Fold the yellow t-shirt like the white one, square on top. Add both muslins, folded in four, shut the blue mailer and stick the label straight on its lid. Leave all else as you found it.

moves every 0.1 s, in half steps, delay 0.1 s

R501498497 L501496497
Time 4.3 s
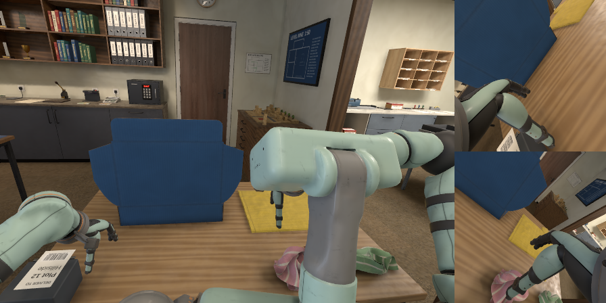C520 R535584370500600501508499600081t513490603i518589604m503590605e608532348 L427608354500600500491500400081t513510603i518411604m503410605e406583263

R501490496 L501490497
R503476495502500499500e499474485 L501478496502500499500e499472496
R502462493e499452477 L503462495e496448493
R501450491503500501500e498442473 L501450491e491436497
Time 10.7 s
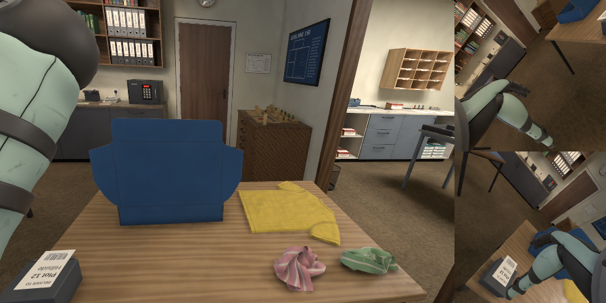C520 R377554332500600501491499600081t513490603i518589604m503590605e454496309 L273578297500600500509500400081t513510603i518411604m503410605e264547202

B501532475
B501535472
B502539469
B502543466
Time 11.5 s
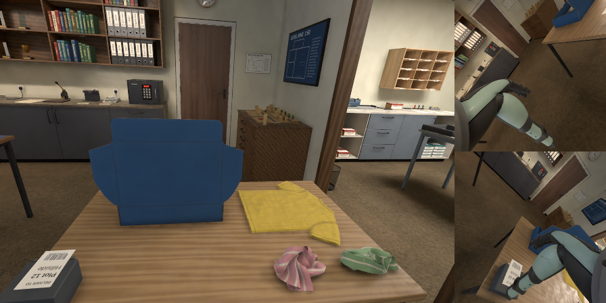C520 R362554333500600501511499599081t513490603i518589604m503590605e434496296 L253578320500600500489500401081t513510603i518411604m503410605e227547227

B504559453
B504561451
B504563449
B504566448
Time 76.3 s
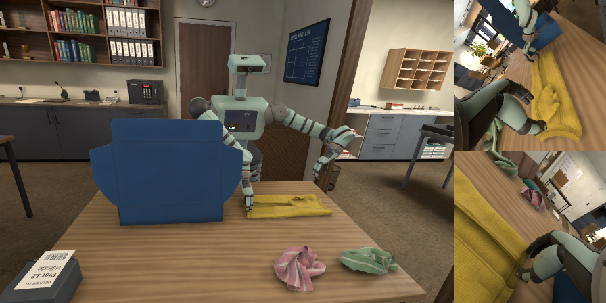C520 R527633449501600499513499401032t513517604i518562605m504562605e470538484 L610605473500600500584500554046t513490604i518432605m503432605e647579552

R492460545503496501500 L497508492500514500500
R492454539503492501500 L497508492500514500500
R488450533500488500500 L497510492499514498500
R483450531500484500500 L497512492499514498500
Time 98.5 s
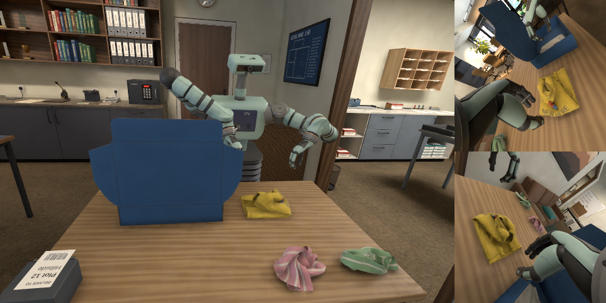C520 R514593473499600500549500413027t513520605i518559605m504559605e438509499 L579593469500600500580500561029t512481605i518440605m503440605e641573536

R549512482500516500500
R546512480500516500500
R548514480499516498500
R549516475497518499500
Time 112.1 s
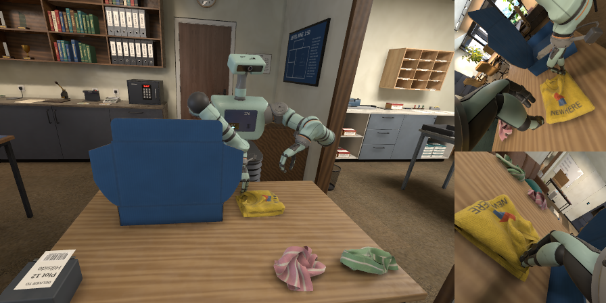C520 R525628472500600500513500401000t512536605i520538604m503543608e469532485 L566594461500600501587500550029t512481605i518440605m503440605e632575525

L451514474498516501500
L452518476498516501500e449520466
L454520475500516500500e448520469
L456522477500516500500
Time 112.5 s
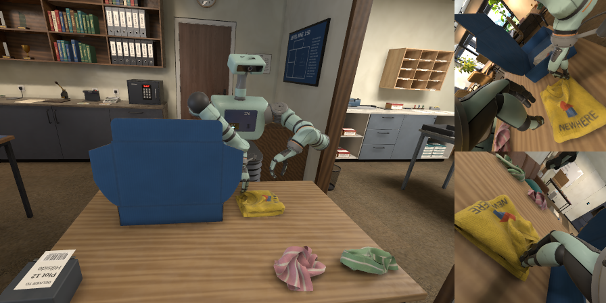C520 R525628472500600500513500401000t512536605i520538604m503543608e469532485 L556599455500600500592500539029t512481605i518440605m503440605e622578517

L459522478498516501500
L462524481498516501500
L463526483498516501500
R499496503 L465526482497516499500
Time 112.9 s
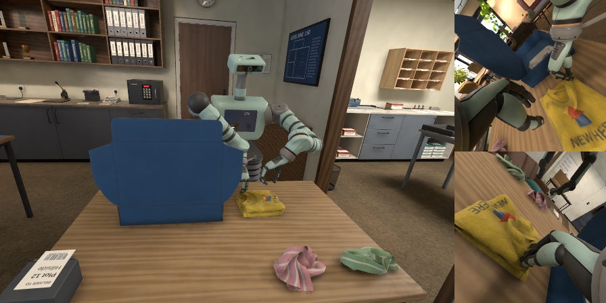C520 R525628472500600500513500401000t512536605i520538604m503543608e469532485 L547605450499600501596500526029t512481605i518440605m503440605e611581511

L467526483499514498500
L468530485500512500500
L470532485498508501500
L470538487498504501500
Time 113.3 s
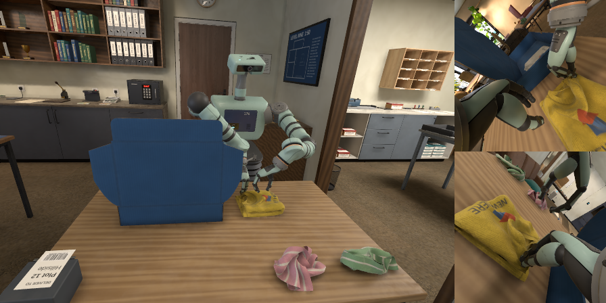C520 R525628472500600500513500401000t512536605i520538604m503543608e469532485 L540612446500600501599500516029t512481605i518440605m503440605e602582508

L473544488500504500500
L480548492
L488550496497502499500
L494550500
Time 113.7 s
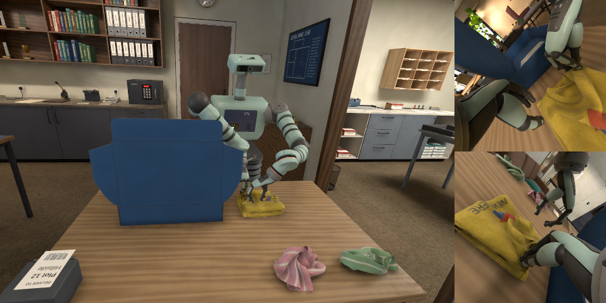C520 R524628472500600500513500401000t512536605i520538604m503543608e469532485 L535623443500600501599500514029t512481605i518440605m503440605e594585506

L499548503
L501540504
L499528503
L499514503
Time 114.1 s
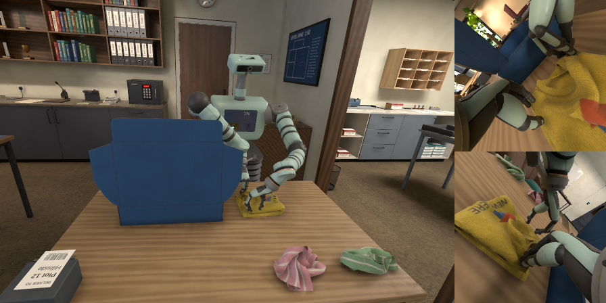C520 R525628472500600500513500401000t512536605i520538604m503543608e469532485 L534633443500600500599500513029t512481605i518440605m503440605e591589508

hold
hold
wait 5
L501498502
hold
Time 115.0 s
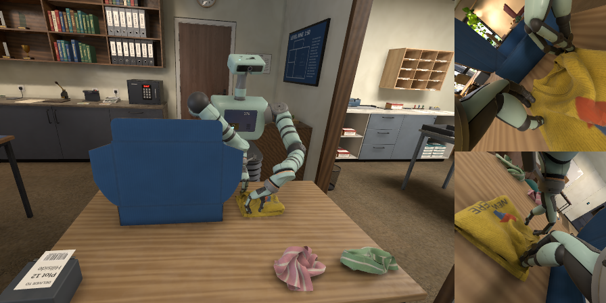C520 R524628472500600500513500401000t512536605i520538604m503543608e469532485 L534634443500600500599500513029t512481605i518440605m503440605e590590508

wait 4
L499498503
hold
hold
hold
R497498505
R497500509
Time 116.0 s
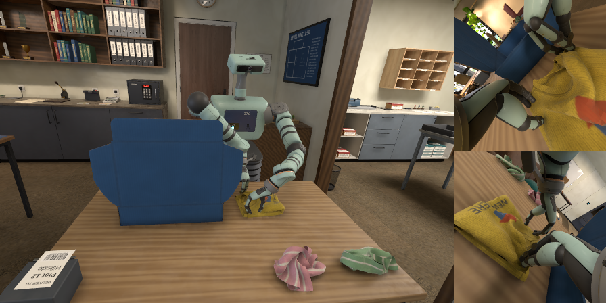C520 R524628472500600500513500401000t512536605i520538604m503543608e469532485 L534635443500600500599500513029t512481605i518440605m503440605e590590508

R496502512
R494504515
R493504517
R493502517
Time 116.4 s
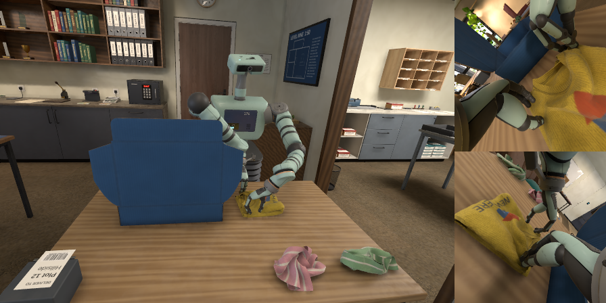C520 R523629474500600500513500401000t512536605i520538604m503543608e469532485 L534635443500600500599500513029t512481605i518440605m503440605e590590508

R496502514
R497502511
hold
hold
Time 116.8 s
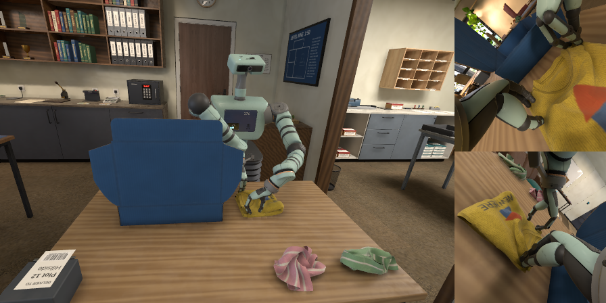C520 R523630477500600500513500401000t512536605i520538604m503543608e470533485 L534635443500600500599500513029t512481605i518440605m503440605e590590508

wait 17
R498502501
R498506501498502501500
R500508500
R500508500
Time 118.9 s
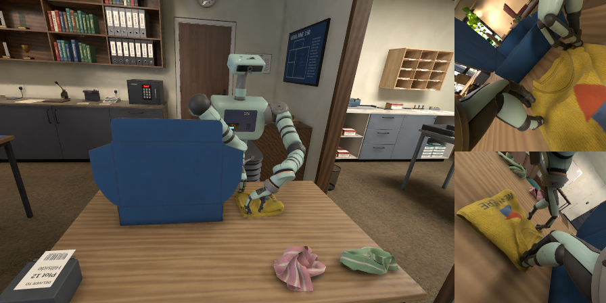C520 R522631477500600500513500401000t512536605i520538604m503543608e470534485 L534635443500600500599500513029t512481605i518440605m503440605e590590508

R498504501
hold
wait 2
Rt502519493i496494497m501491495
Rt501505497i498502500m501501497
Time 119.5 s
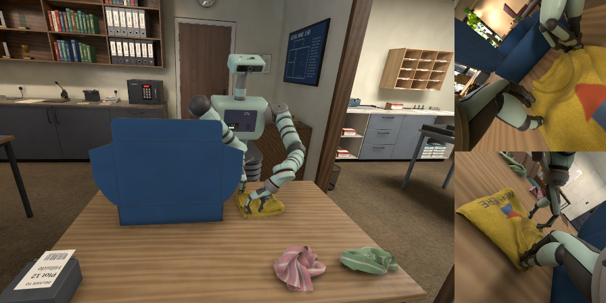C520 R522633476500600500513500401000t512536605i520538604m503543608e471535484 L534635443500600500599500513029t512481605i518440605m503440605e590590508

Rt500489499i499514501m501511498
Rt501486499i501516501m501514498
Rt501482499i500516501m501514499
Rt500488499i499512500m500508499
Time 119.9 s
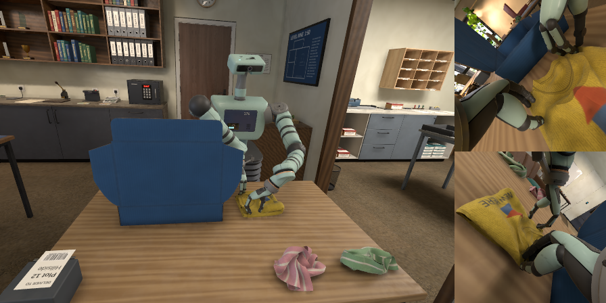C520 R522633476500600500512500401012t512528605i519551605m503554605e471535484 L534635443500600500599500513029t512481605i518440605m503440605e590590508

Rt500495500i499508500m500503500
Ri499505499
hold
Rm500499500
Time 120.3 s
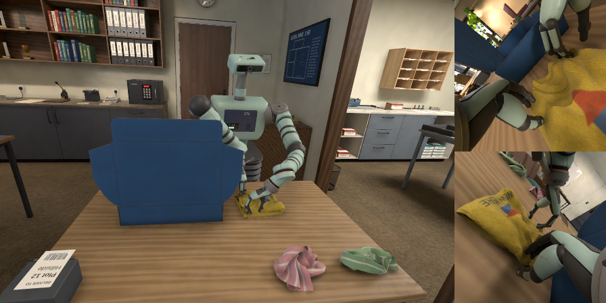C520 R522633476500600500512500401028t513520604i517560605m503560605e471535484 L534635443500600500599500513029t512481605i518440605m503440605e590590508

hold
Rm500498500
hold
Ri500500501
R499492503m501499500 L501490504
R499484503 L501480504
R497476505i500499500 L501468504
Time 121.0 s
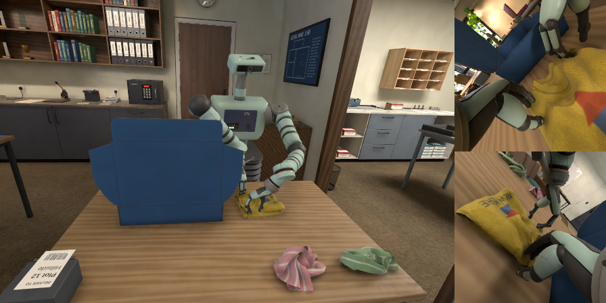C520 R522632476500600500512500401027t513520605i517560605m503558606e471534485 L534633443500600500599500513029t512481605i518440605m503440605e590590508

R496466508m500500499 L504456505
R494460508502498499500 L506452506
R492460509502494499500 L509452508
R492460509500492500500 L509454510500498500500
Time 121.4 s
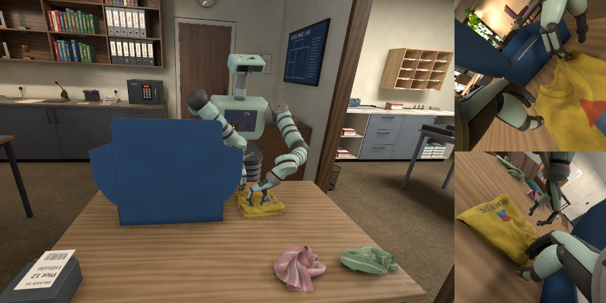C520 R521625477500600500514500401026t513520605i517559605m504558605e468529486 L536625443500600500599500513029t512481605i518440605m503440605e593587508

R490460508500490500500i500499500 L512456511
R490460508500488500500m500500501 L515456514503496501500
R488460508500490500500m500501501 L519458519
R487462506500490500500i501499500 L522460522500496500500
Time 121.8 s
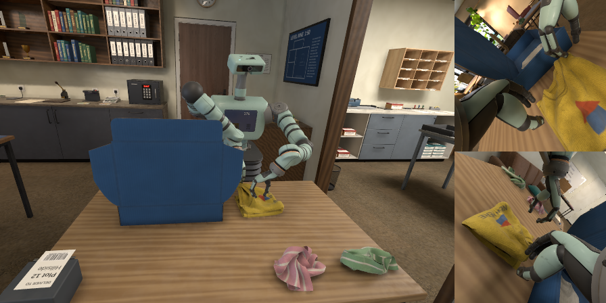C520 R519617479500600500521500402026t513520605i517559605m504558605e463522488 L539616446500600500599500516029t512481605i518440605m503440605e598585508

R485462507500488500500 L523460524
R485460505500488500500i500501500 L525460525500496500500
R483460506500490500500i500501500 L528462529
R481462506500490500500 L531464530502496499500
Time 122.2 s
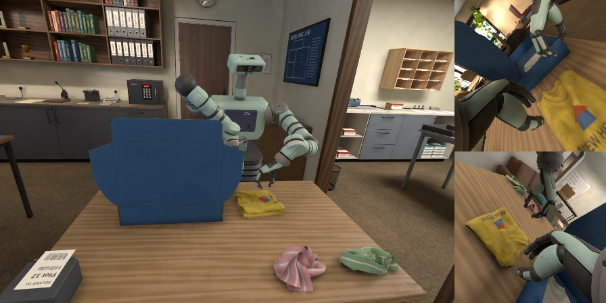C520 R516608480500600500530500404027t513520605i518558605m504559606e456515491 L544607451500600500598500519029t512481605i518440605m503440605e607583510

R480464504500490500500e467472521 L533466531
R482466504500490500500 L531470530500498500500
R487472504500492500500 L523478526500498500500
R491484503500496500500 L515486518
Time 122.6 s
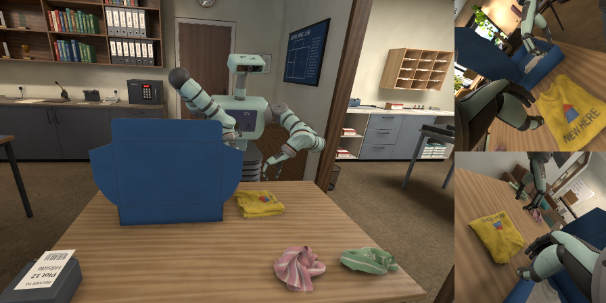C520 R512601480501600500537500407027t513520605i518559605m504559606e448509496 L551601457500600499598500521029t512481605i518440605m503440605e616580513

R496492501
hold
hold
R499498503
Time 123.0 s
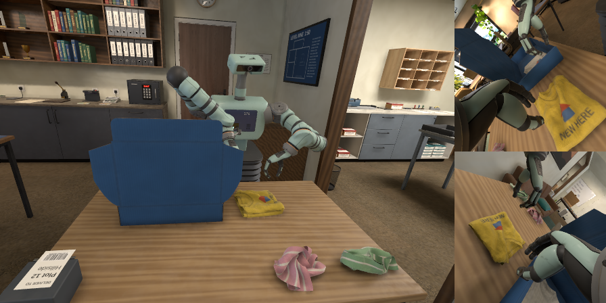C520 R512600480501600500538500407027t513520605i518559605m504559606e446508497 L552600458500600500598500521029t512481605i518440605m503440605e618579515

L497502503t500506500i500495500m500494500
L492510507t500511500i500489500m500489500
L486520509t500516500i500484500m500484500
L480532509500502500500t500518500i500483500m500483500
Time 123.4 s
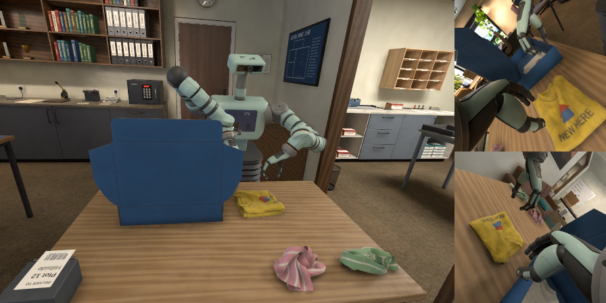C520 R512600481500600500538500407027t513520605i518559605m504559606e446508497 L551602459500600500598500521042t512488605i518433605m503433605e618580515

L476538510
L478540509500502500500
L482540510
L486540509500502500500
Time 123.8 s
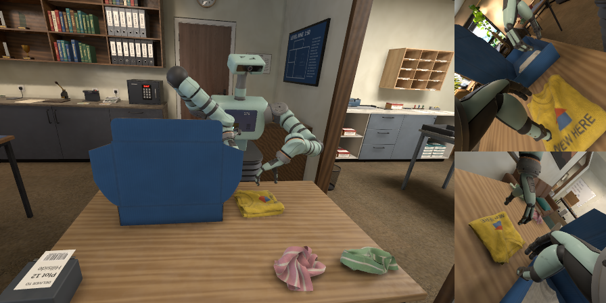C520 R512600480500600500538500407027t513520605i518559605m504559606e446508497 L547611460500600500598500520071t512503605i518419605m503419605e615586516

L490542508
L495542504498502501500
L497542503
L499542503
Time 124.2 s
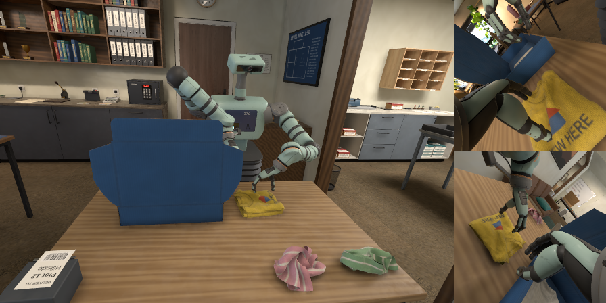C520 R512600481500600500538500407027t513520605i518559605m504559606e446508497 L545621461500600500598500518072t512503605i518419605m503419605e613591518

L501542502500500500500
L499542503e485528511
L499540503
L501530502
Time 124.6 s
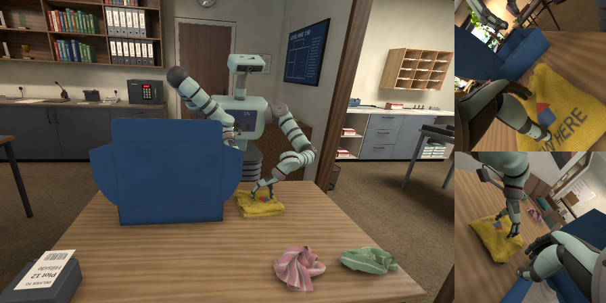C520 R512600480500600500538500407027t513520605i518559605m504559606e446508497 L545631461500600500598500518072t512503605i518419605m503419605e611597521

L501516502
L499504503
hold
hold
hold
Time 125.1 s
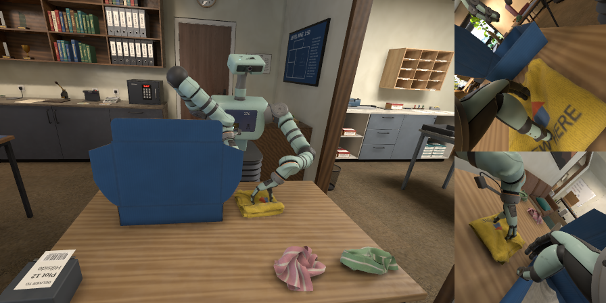C520 R512600480500600500538500407027t513520605i518559605m504559606e446508497 L545635461500600500598500518072t512503605i518419605m503419605e610599522

L500498500
L501500502
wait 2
L500500500
hold
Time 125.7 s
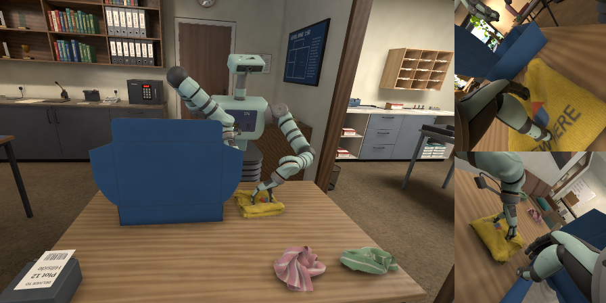C520 R512600481500600500538500407027t513520605i518559605m504559606e446508497 L545635461500600500598500518072t512503605i518419605m503419605e610599522

L499500503i499499500
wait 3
L501500502m501500500
hold
Lt501499500
hold
Li501500500
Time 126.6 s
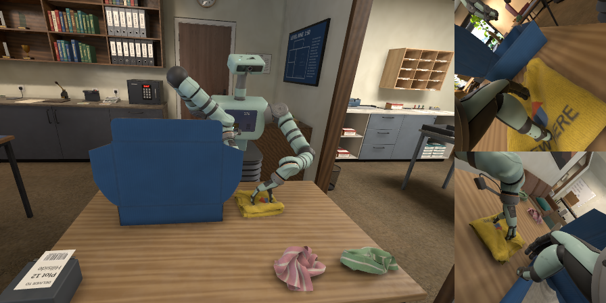C520 R512600481500600500538500407027t513520605i518559605m504559606e446508497 L545636461500600500598500518072t513503605i517418605m504418605e609600522

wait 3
L499498503500496500500t500500499
L499500503500488500500m499500499
L501500502500480500500
L500498500500476500500m499500500
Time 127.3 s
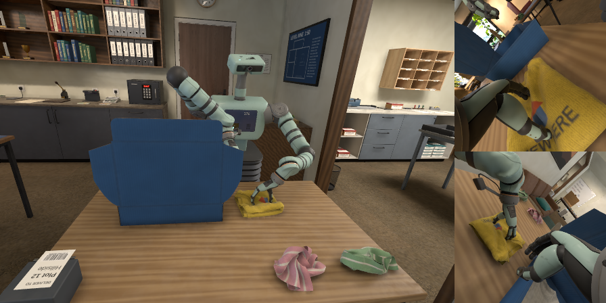C520 R512600481500600500538500407027t513520605i518559605m504559606e446508497 L545636461499600500598501522072t513502604i518418605m504418605e610600523

L498500501500474500500t500501500i500501500
L499500503500474500500
L501500502499474498500t500500501i499501501
L500500500499476498500t500500501
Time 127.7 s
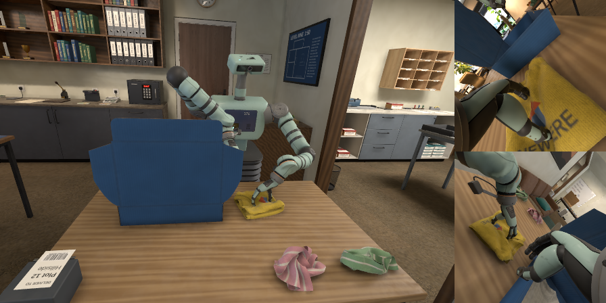C520 R512600481500600500538500407027t513520605i518559605m504559606e446508497 L545636461499600500592501540073t513503604i518419605m503418605e611602526

L500502500500476500500
L501502502500474500500i499500500
L501500502502476499500
Lt501498501i500499500m500502501
